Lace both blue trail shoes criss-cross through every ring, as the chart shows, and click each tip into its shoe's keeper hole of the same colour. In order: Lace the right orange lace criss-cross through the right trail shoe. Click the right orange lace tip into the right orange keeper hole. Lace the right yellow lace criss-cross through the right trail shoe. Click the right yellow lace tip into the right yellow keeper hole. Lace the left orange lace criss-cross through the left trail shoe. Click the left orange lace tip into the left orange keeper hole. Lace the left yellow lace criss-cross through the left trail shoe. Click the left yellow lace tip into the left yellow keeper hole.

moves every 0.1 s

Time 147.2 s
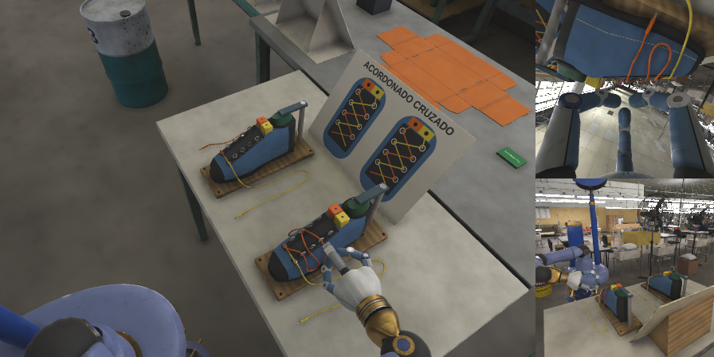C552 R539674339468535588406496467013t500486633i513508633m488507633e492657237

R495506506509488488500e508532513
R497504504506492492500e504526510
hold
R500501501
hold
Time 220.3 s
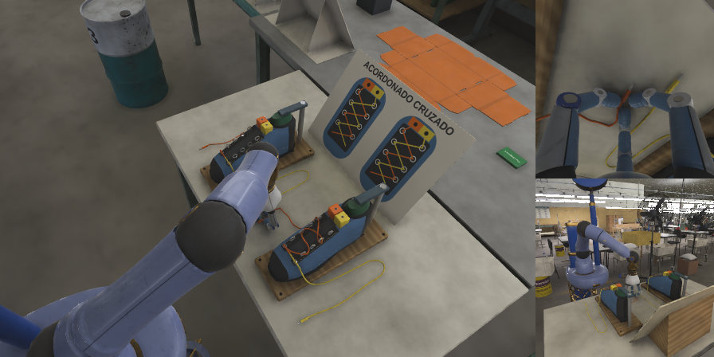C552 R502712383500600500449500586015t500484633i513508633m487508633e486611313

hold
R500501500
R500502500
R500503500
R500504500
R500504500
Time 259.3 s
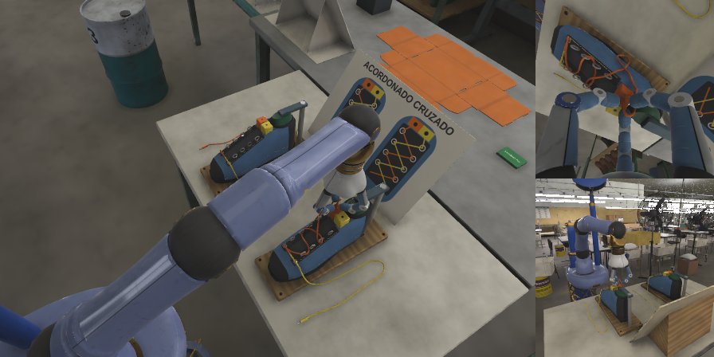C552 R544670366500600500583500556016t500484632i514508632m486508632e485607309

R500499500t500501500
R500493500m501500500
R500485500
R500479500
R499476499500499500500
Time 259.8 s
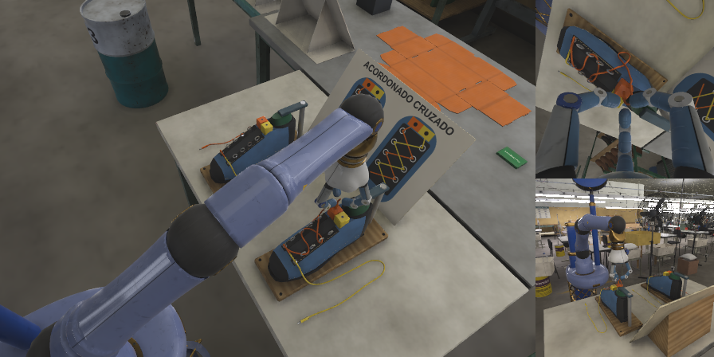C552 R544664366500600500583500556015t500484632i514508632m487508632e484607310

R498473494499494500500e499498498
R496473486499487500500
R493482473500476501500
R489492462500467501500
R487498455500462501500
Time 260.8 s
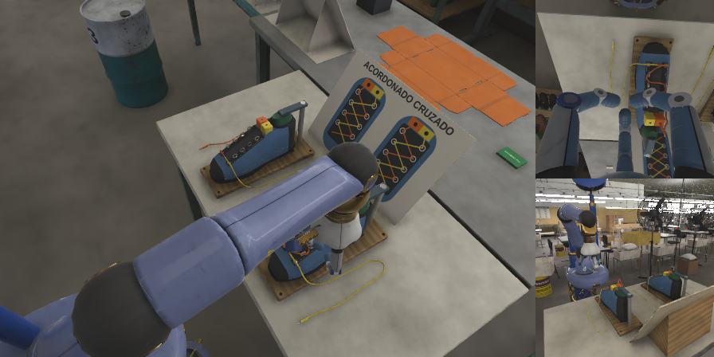C552 R533660330500600500488500599015t500484632i514508632m487508632e470590281

R491543470500474501500
R494552481500483501500
R496558488500489501500
R497559491500492500500
R497557492500493500500
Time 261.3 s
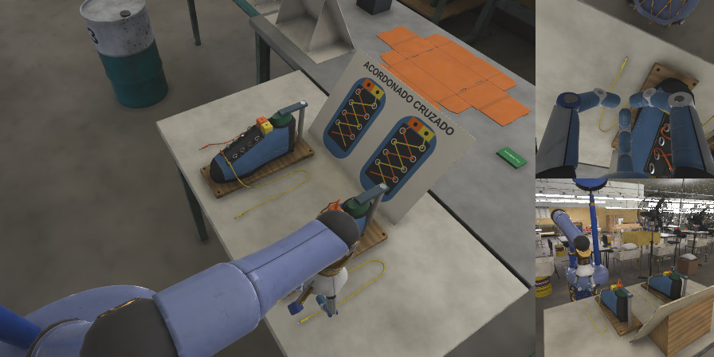C552 R531689321499600500462500593015t500484632i514508632m487508632e473593273

R497555492500493500500e520518493
R497546493500495500500e517516494
R498533495500496499500e512512496
R499517498e506506499
hold
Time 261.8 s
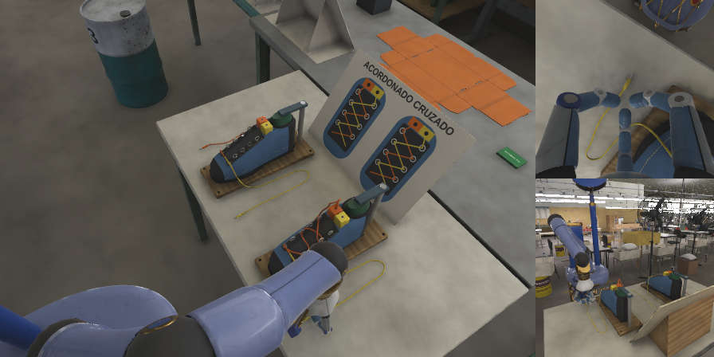C552 R530707319499600499455500589015t500484632i514508632m487508632e481600271

hold
hold
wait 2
R498506498500501500500
R497511496500502500500
R497513497500502500500
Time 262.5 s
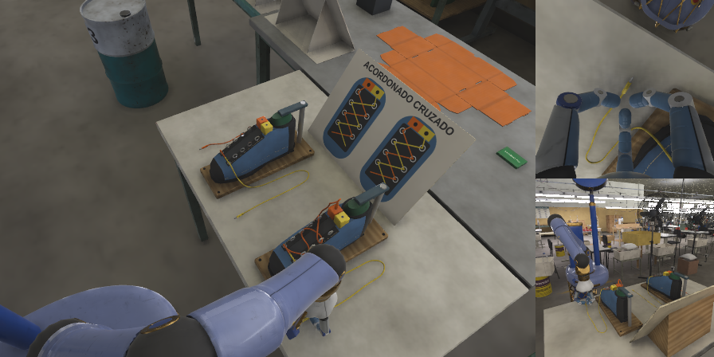C552 R529709318499600499456500590015t500484632i514508632m487508632e482601271

R498511498
hold
R499502500
hold
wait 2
R500501499
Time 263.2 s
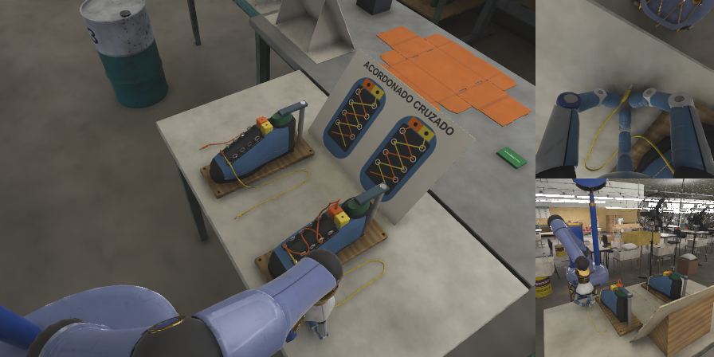C552 R529712318499600499457500590015t500484632i514508632m487508632e482602271

R500503499
R500504500
R500504500
R500503500
R500500500
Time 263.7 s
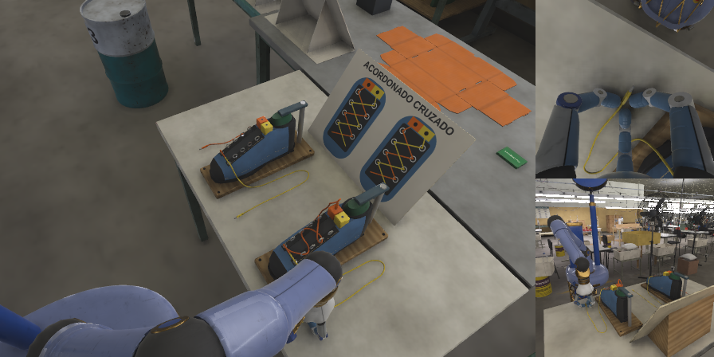C552 R529713318499600499457500590015t500485632i514508632m487508632e483602271

Ri500500501
Rm499500501
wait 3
Rm499499501
Rt500502500i498499500m501498501
Rt500505500i496498500m504498500
Ri496498500m504498500
Rt500504500i496497500m504498500
Rt500504500i496497500m504498500
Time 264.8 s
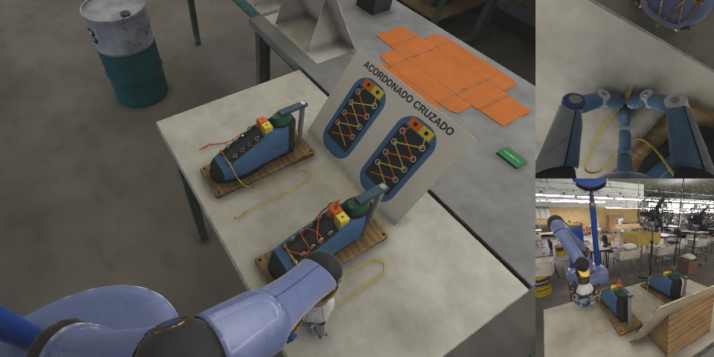C552 R529713318499600499457500590006t500489632i510506633m490505632e483602271

Rt500499500i501500500m504498500
Ri501500500m505497500
hold
Rm504497500
Rm504497500
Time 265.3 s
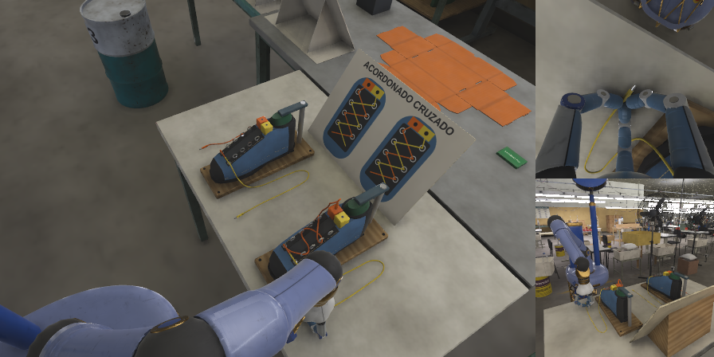C552 R529713318500600499457500590003t500488633i510505633m495503633e483602271

Rm505497500
R500501499t500503499i496498498m502499498
Rt500505497i493497496m505498495
Rt500507496i491496494m506496493
R500501500m507496494
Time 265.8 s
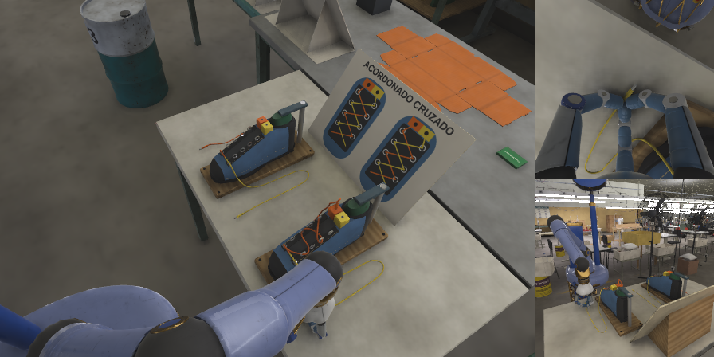C552 R529713318499600499457500590001t500489632i509505632m497502632e483602271

hold
hold
R500495500t500505497i493496495m506496495
R500488500t500504498i494497496m505497496
R500480500t500503498i495497497m504497497
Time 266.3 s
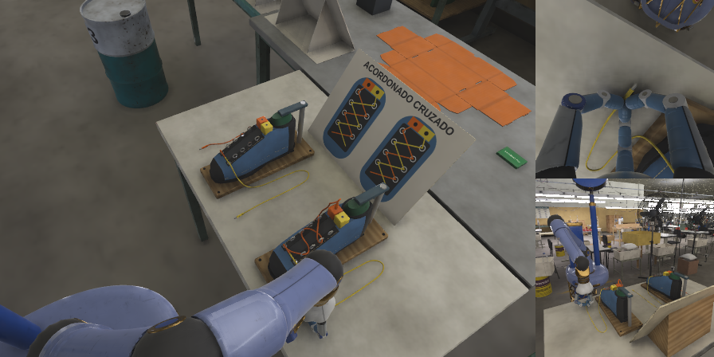C552 R529711317500600499457500590001t500489632i509505632m497502633e482601271

R500478500t500502499i497498498m502498498
R500485500
R500494500
hold
hold
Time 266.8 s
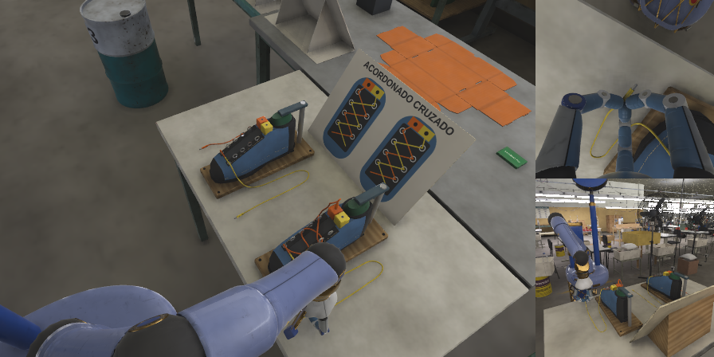C552 R529705317499600499457500590001t500489633i509505633m497502633e479599271

R499492502501508498500
R498484503502517495500
R496475505503525492500
R496470507504531490500
R495467510506534489500
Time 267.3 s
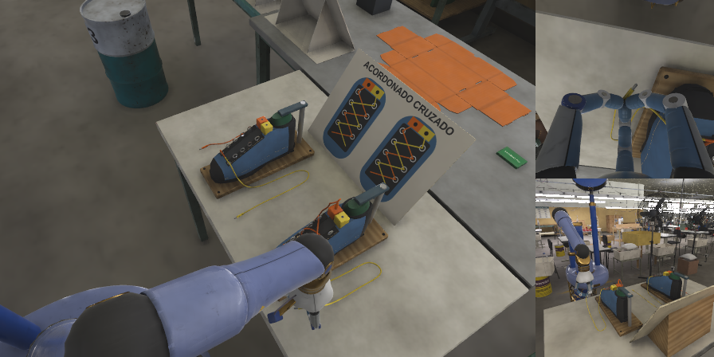C552 R528696320510599502489499599001t500489633i509505633m497502633e468590275

R494468512508534489500i496498498m503498498
R492471514510533489500t500503498m503498497
R491473517512533488500i495497497m504497497
R490475520514532487500
R489477522515531486500
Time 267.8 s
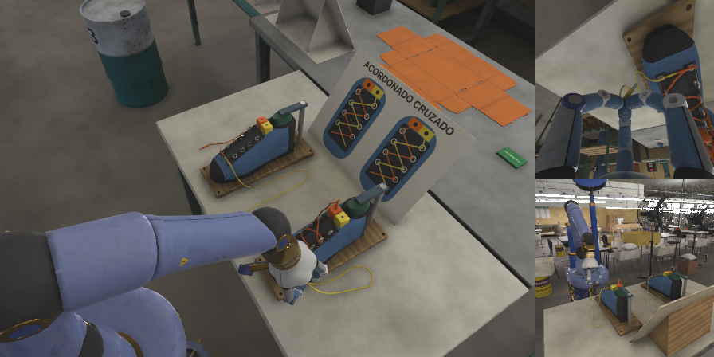C552 R524681328534594507545477586001t500489633i509505633m497502633e445579285

R489478523517531486500
R489478523519530487500
R490478523521528487500
R490479523522527488500
R491484521521524489500
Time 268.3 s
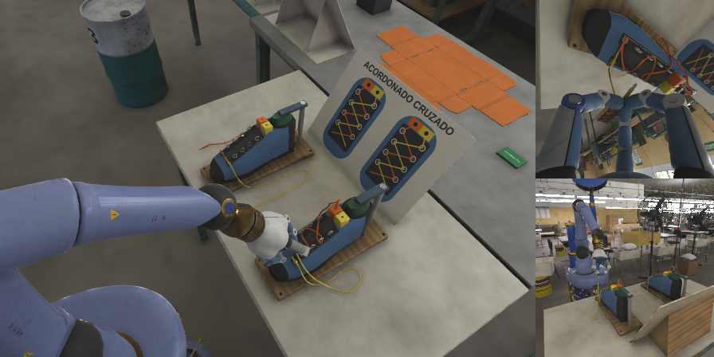C552 R519669340560579512570441540001t500489633i509505633m497502633e426576291

R493492516519520490500
R498508510514514493500
R502521505509508496500
R506529501505504498500i496498497m503498497e548504487
R506531499t500502499i496498498m502498498e556508484
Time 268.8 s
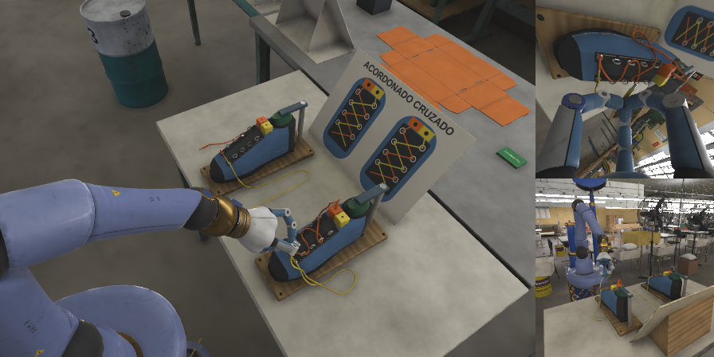C552 R519674345571570513569428510001t500489633i509505633m497502633e435577290

R506528498e551511486
R504525498
R503515499
hold
R500500500
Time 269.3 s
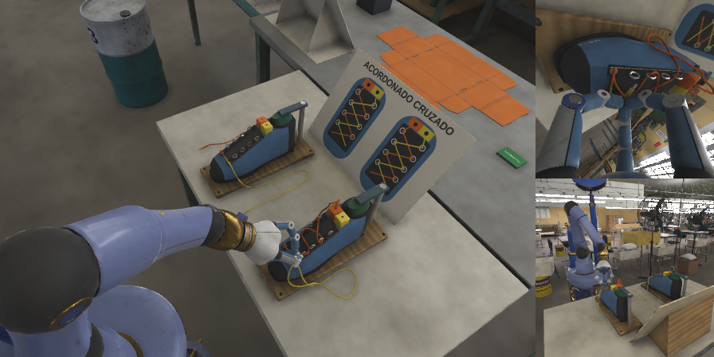C552 R521684344571569513569428509001t500489633i509505633m497502633e452581286

hold
hold
hold
hold
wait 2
R500501500
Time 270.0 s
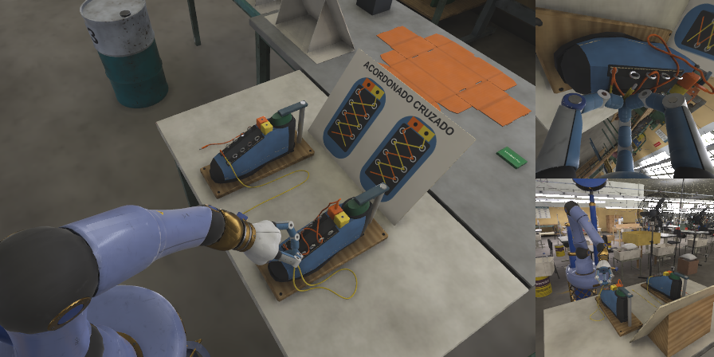C552 R521684344571569513569428509001t500489633i509505633m497502633e452581286

R501504501499501500500
R502505501
R502504501499501500500
R501503501
R501503501
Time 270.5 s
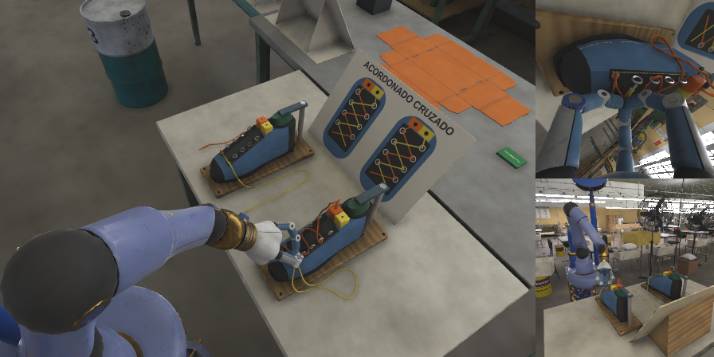C552 R522686345571569511569428509001t500489633i509505633m497502633e456582286

R502503501
hold
R500500503
R499500504
R499500505
